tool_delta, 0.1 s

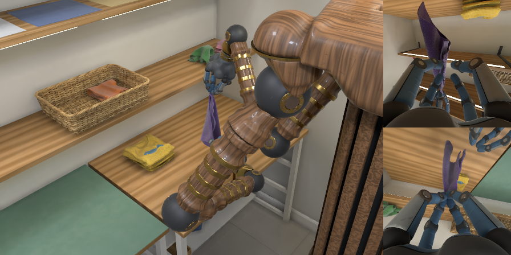R 69 732 1400, -29 91 28, -94 -21 -27, 0, tips 0 -12 177, 11 -4 180, -1 8 179, -9 -2 180. L 83 942 1284, -42 6 90, -62 70 -34, 33, tips 0 26 179, 26 0 179, 0 -27 179, -26 0 179. Base. Camera 1196, -2 55 83, 100 3 0

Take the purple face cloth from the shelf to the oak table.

R500500500500500500499t500527480i453504460m501455461r545502459 L508501503496495499501t500500500i501500500m500500500r500500500 B500500500
